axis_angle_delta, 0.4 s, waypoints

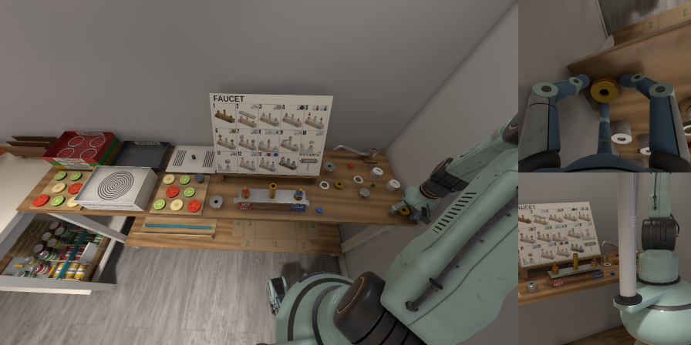R 255 -399 18, -2 -10 -100, 85 53 -7, 52, tips 0 -34 146, 29 17 146, -30 17 146. Base. Camera 43 202 689, 56 -7 -82, -12 -99 0

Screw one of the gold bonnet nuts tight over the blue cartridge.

position: 0.0 0.0 0.0; gripper: 3.9; thumb: 0.0 0.7 0.0; index: -0.5 -0.3 0.0; middle: 0.6 -0.3 0.0
base: 0.0 0.0 0.0
